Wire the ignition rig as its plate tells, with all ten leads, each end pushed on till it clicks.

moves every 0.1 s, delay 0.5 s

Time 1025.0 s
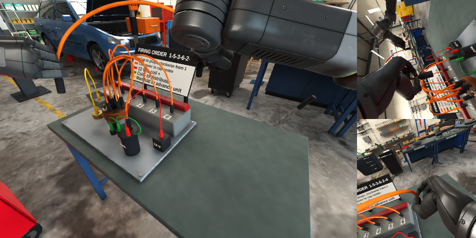C536 R514528357467562572591500541000t518537606i519554608m507546561r489544554l478543549e581517295 L427532343521544587403501523000t518463606i519446608m507455563r490457556l478458551e369550251 E500530

R503500499l501500500 L502498499
R504500499 L503498499
hold
hold
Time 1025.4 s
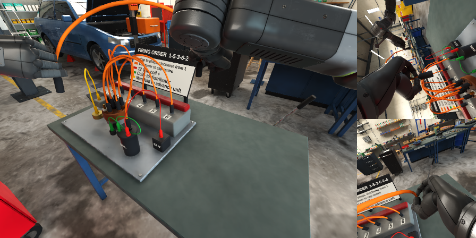C536 R514528357467562572591500541000t518537606i519554608m507545562r489544555l477542550e581517295 L427532343521544587403500523000t518463606i519446608m507455563r490457556l478458551e368550251 E500530

hold
hold
B500504498
B499508495
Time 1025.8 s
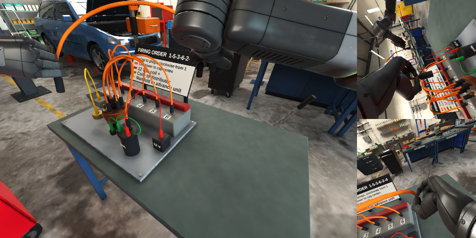C536 R515528357467562571591500542000t518537606i519554608m507545562r489544555l478542550e581517295 L427532343521544587403500523000t518463606i519446608m507455563r490457556l478458551e368550251 E500530

B499514492
B498518489
R499499498 B498524487
B497528484
B497532481
L501499499 B497537478
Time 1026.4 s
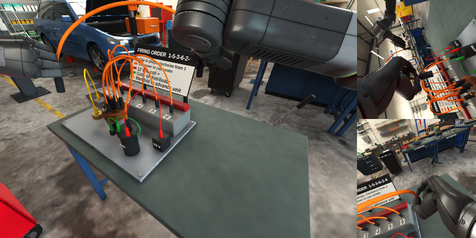C536 R514528357467562571591500542000t518537606i519554608m507545562r490544555l478542550e580517295 L427532343521544587403500523000t518463606i519446608m507455563r490457556l478458551e367550251 E500530

B497541476
B496545474
B496549472
B496552470
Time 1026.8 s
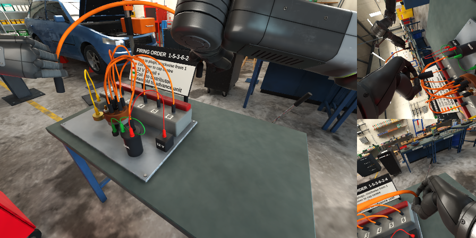C536 R514528357467562571591500542000t518537606i519554608m507545562r489544555l478542550e580517294 L427532343521544587403500523000t518463606i519446608m507455563r490457556l478458551e367550251 E500530

B496555468
B496559466
B496562464
B495563463
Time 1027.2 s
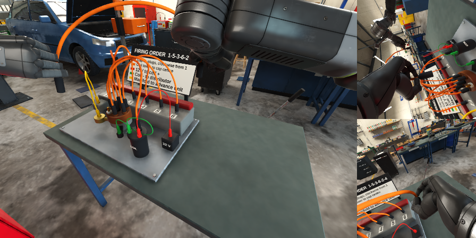C536 R514528357467562571591500542000t518537606i519554608m507545562r490544555l478542550e579517294 L427532344521544587403500523000t518463606i519446608m507455563r490457556l478458551e366550252 E500530

B495565462
B495567461
B496569460
B496569460
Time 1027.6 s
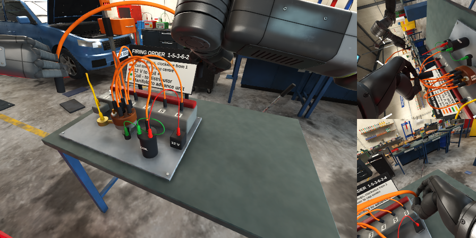C536 R514528357467562571591500542000t518537606i519554608m507545562r489544555l478542550e578517294 L427532344521544587403500523000t518463606i519446608m507455563r490457556l478458551e365550252 E500530

B495570459
B495569459
B495569460
B496569460
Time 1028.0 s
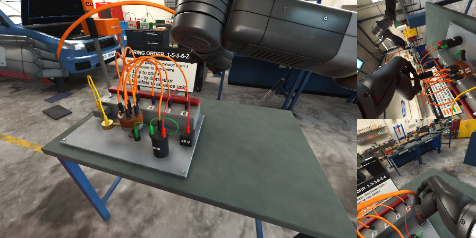C536 R515528357467562572591500542000t518537606i519554608m507545562r489544555l478542550e579517294 L427532344521544587403500523000t518463606i519446608m507455563r490457556l478458551e365550253 E500530

B495569460
B495568460
B495566462
B496563463
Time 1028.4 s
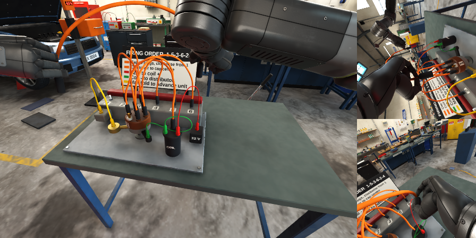C536 R515528357467562572591500542000t518537606i519554608m507545562r490544555l478542550e579517294 L427532344521544587403500523000t518463606i519446608m507455563r490457556l478458551e366550253 E500530

B496561464
B496558466
B496555468
B496552470
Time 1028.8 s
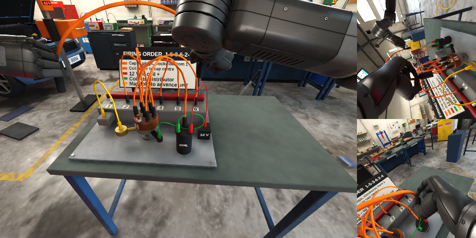C536 R515528357467562571591500542000t518537606i519554608m507545562r490544555l478542550e579517294 L427532344521544587403500523000t518463606i519446608m507455563r490457556l478458551e366550252 E500530

B496549472
B496544474
B497541476
B497537478
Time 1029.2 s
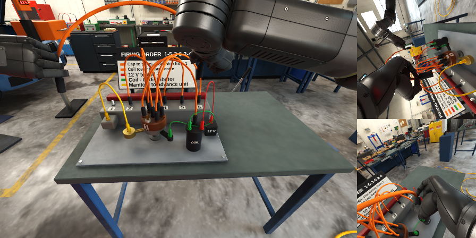C536 R515528357467562571591500542000t518537606i519554608m507545562r490544555l478542550e580517294 L428532344521544587403500523000t518463606i519446608m507455563r490457556l478458551e367550252 E500530

B497532481
B497528484
B498523487
B498518490
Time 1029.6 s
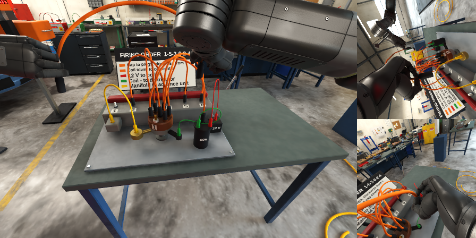C536 R515528357467562571591500542000t518537606i519554608m507545562r490544555l478542550e581517294 L428532344521544587403500523000t518463606i519446608m507455563r490457556l478458551e367550252 E500530

B499513492
B499508495
hold
hold
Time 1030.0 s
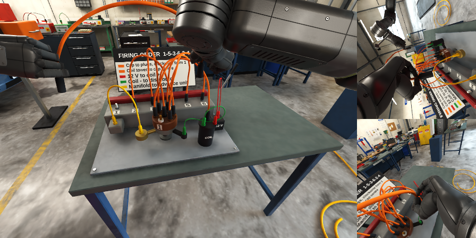C536 R515528357467562571591500542000t518537606i519554608m507545562r489544555l478542550e581517295 L428532344521544587403500523000t518463606i519446608m507455563r490457556l478458551e368550252 E500530

hold
hold
hold
hold
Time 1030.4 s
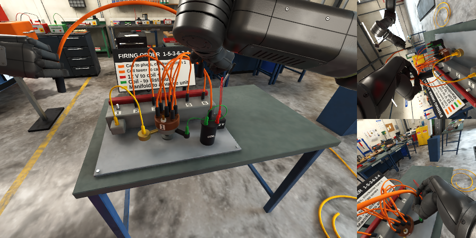C536 R515528357467562571591500542000t518537606i519554608m507545562r490544555l478542550e582517295 L428532344521544587403500523000t518463606i519446608m507455563r490457556l478458551e369550251 E500530

hold
hold
R501499499 L502499500
R496501501 L501501505
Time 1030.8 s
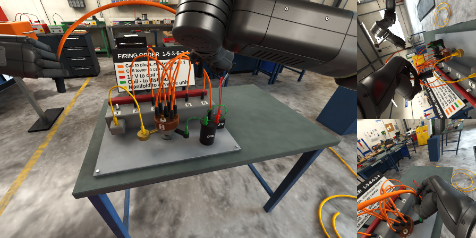C536 R515528357467562571591500542000t518537606i519554608m507545562r490544555l478542550e581517295 L427532343521544587403500523000t518463606i519446608m507455563r490457556l478458551e368550251 E500530

R487503504 L500504513501500500500
R474506509499500500500 L498509527503500499500
R463509513 L497514539504500499500
R455512516499500499500e452502510 L496518549505500499500
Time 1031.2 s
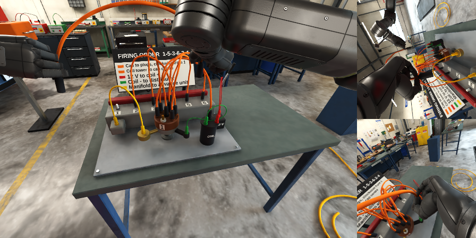C536 R515528357467562571591500542000t518537606i519554608m507545562r489544555l478542550e581517295 L427532344521544587403500523000t518463606i519446608m507455563r490457556l478458551e369550251 E500530

R454512517499501499500e450503507 L497519554505499499500t501486492i503514491
R462508513t501515491i503485490e457504504 L497520556505499499500t502483490i504516489
R474506508t502518489i504483488e470505502 L497520555505499499500t502481488i504519487
R487502504i504483489 L498520553505499499500t503478486i505521484
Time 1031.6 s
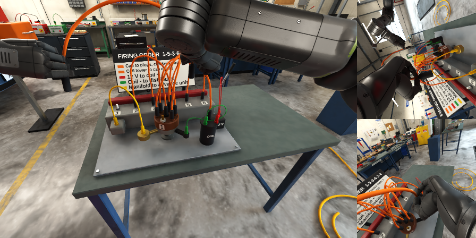C536 R505531361467563571591501541000t518537606i519554608m507545562r489544555l478542550e571518299 L426536354522541589403500523000t518463606i519446608m507455563r490457556l478458551e370551257 E500530

R496500501t502514492i503486491 L499519547505499499500t503476484i505523482e526506533
Rt501514492 L501522537503499499500t504474481i506524479
L502521528502499498500
L503522519501500497500
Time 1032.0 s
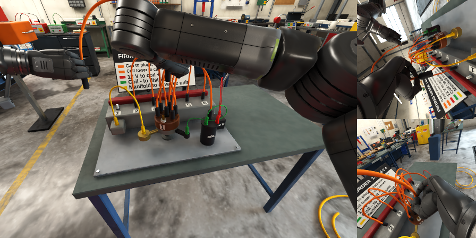C536 R489535366469564570591500540000t518537606i519554608m507545562r490544555l478542550e555519300 L424544377522535591403501523000t518463606i519446608m507455563r490457556l478458551e379555271 E500530

L504523514500500497500t503478485i505522483r500500499
L504523512500500497500t502482489i504519487m500499498r500499498l500499499
L505523512500499497500t501486492i503515491
L505523512499499497500t501487493i503513492
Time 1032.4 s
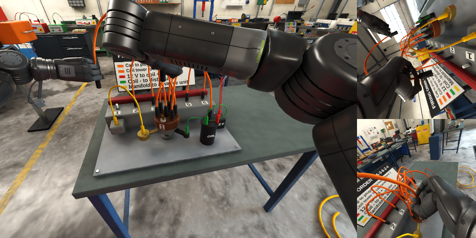C536 R487536367469564571591500541000t518537606i519554608m507545562r490544555l478542550e553519300 L423553394522531593403502522000t518463605i519446608m507455563r490457556l478458551e388558283 E500530

L506523511499500497500m500500501r500501500
L505523511499500497500l500501501
L505522511500500497500
L504518510500500498500r500500501
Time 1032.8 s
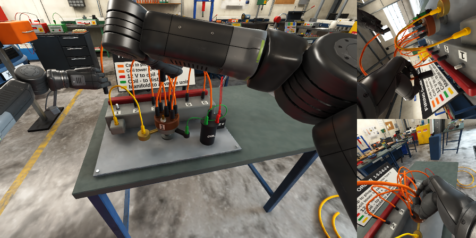C536 R487535367469564571591500541000t518537606i519554608m507545562r489544555l478542550e553519300 L425564400523530593403507522000t518463606i519446608m507454561r490456555l478457550e394563287 E500530

L504515507500500498500
L503507503l501500500
L502504500
hold
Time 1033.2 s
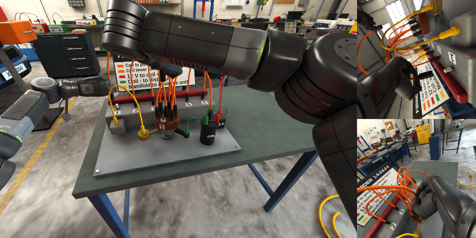C536 R487536367469564571591500541000t518537606i519554608m507545562r490544555l478542550e553519300 L426574405525530592403511522000t518463606i519446608m507454562r490457555l478458550e401567292 E500530

hold
hold
L501498499499500500500
hold
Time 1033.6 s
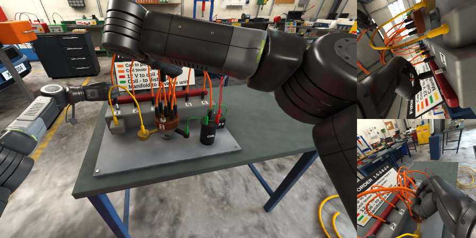C536 R487536367469564571591500541000t518537606i519554608m507545562r490544555l478542550e553519300 L427578408525529592403513523000t518463606i519446608m507454562r490457556l478458551e405567295 E500530

L501499498
L501501497
L501502497
L501502497
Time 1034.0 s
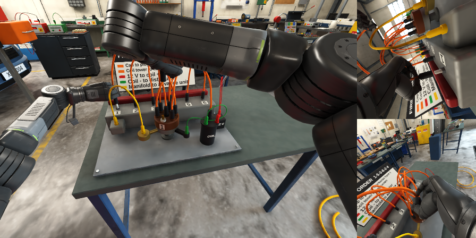C536 R487535367469564571591500541000t518537606i519554608m507545562r490544555l478542550e553519300 L427579408525530592403513522000t518463606i519446608m507454562r490457556l478458551e406567296 E500530

L501502498
L501502498
L502501498
hold
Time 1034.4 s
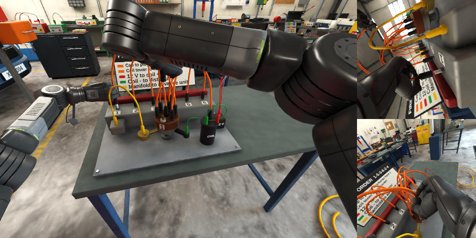C536 R487536367469564571591500541000t518537606i519554608m507545562r490544555l478542550e553519300 L427580408525530592403513522000t518463606i519446608m507454562r490457556l478458551e406567296 E500530

hold
hold
hold
hold
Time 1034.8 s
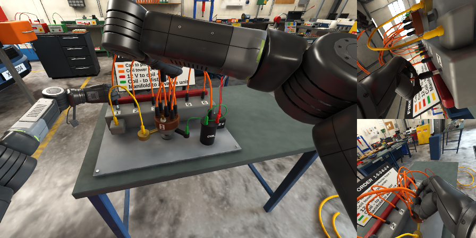C536 R487536367469564571591500541000t518537606i519554608m507545562r490544555l478542550e553519300 L427581408525530592403513522000t518463606i519446608m507454562r490457556l478458551e406568295 E500530

hold
L501497497
hold
L501498498
hold
L502499498
L501503498
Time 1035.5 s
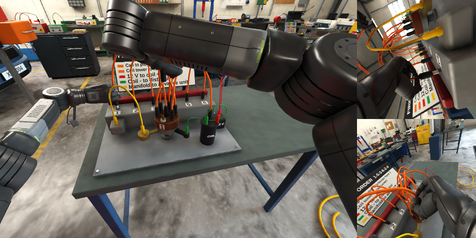C536 R487536367469564571591500541000t518537606i519554608m507545562r489544555l478542550e553519300 L427581408525530592403513522000t518463606i519446608m507454562r490457556l478458551e406568295 E500530

L500508499
L501511500
L501514499t501488493i503513492m500501501
L501518499t501487493l500500501
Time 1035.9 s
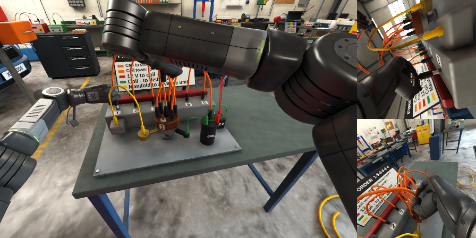C536 R487536367469564571591500541000t518537606i519554608m507545562r490544555l478542550e553519300 L427581408525530592403513522000t518463606i519446608m507454562r490457556l478458551e406568295 E500530

L500517500i503514491m500501502r500501501
R500499500 L500517499t502486492m500500502r500501502l501501502
Lt503486492i503515491m500500502
L499514499t504485491i503515490m500500502
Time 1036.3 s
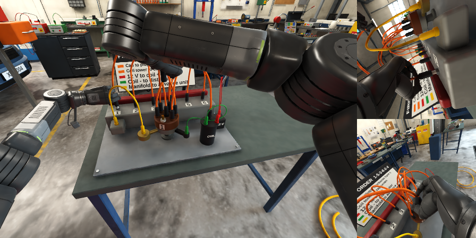C536 R487535367469563571591500541000t518536606i519554608m507545562r490544555l478542550e552520300 L426584408526529592403513523000t518463606i519446608m507455562r490457556l478458551e408569297 E500530

Li503516490r500500501l500500501
Lt504484491i503516489
Li503517489
L498516498t504483490
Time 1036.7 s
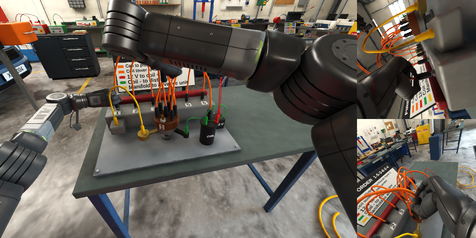C536 R487536368469563571591500541000t518536606i519554608m507545562r490544555l478542550e552520301 L426585409526528592404514523000t515463606i519446608m507455564r490458558l478459552e410569299 E500530

L498517497i504518488
L499519498t505482489i504518487
L501519500i504519487
L502516501t505481488i505519486
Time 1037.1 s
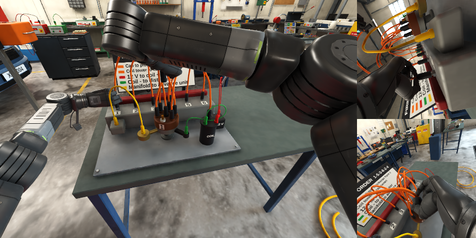C536 R487536368469563571591500541000t518536606i519554608m507545562r490544555l478542550e552520301 L427585409526529592404514523000t515463606i519446608m507456566r490458559l478459553e410568299 E500530

L500515501
L499515501t505480487i505520485m500500499r500500499l501500499e517493508
L498515500i505521485e512496506
L497515499t505479487e499506498
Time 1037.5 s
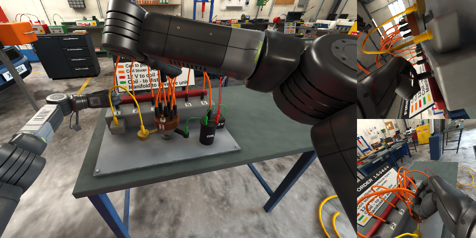C536 R487536368469563571591500541000t518536606i519554608m507545562r490544555l478542550e552520301 L427586409526529592404514522000t515462606i519446608m507456566r490458559l478459553e410569299 E500530

L498515498t505479486e490513494
L499515498t505478486i505522484e491513494
L500515498i505522483e496510496
Lt506477485i506523483m500500499r499500499
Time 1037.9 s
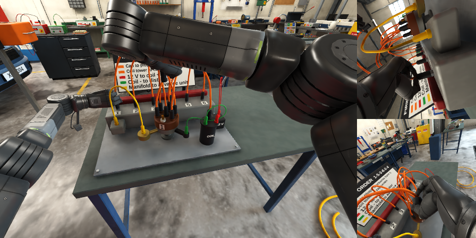C536 R487535368469563571591500541000t518536606i519554608m507545562r490544555l478542550e552520301 L426587410526529592404514523000t515462605i519446608m507456565r490458558l479459553e414566301 E500530

Lt506477484i506523482l500499499
hold
Lt506476483i506524481
Lr500499499
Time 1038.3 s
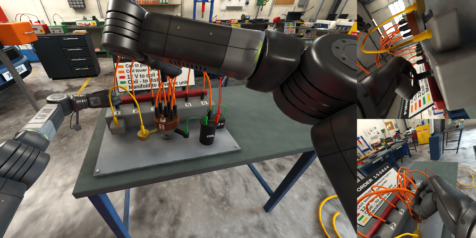C536 R487535368469563571591500541000t518536606i519554608m507545562r489544555l478542550e552520301 L426586409526529592404514523000t515462605i519446608m507456565r490458558l479459552e411568299 E500530

L500512499499500501500t505481488i504518486m500500502r500500501l501501501
L501509498t503495496i501504495m499500504r501503503l501502504
R501500500 L501504498t502506502i499492500m499501508r500502505l500501505
R500501500 L501500498500500500500t503509503i499490500m500501507r500501508l500501504
R500506500 L501497498t504509504i499490501m500500505r500500506
R501511500 L502494497t502506501i499495501l500500502
R501517501 L501494494501500501500t500501499i500499500m500500502l500500502
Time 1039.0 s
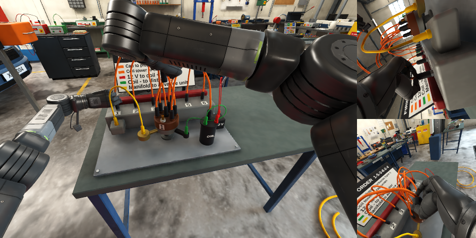C536 R487536368469563571591500541000t518536606i519554608m507545562r490544555l478542550e552520301 L426586409526529592404514523000t515462605i519446608m507456565r490458557l479459552e411569299 E500530

R500521502 L500494491501500503500t499499498i500501500
R499524503 L497492487501500506500
R498523504 L496490483501500508500i500501500l501500501
R499523503e498511504 L496481480501500508500t500499500i500501500
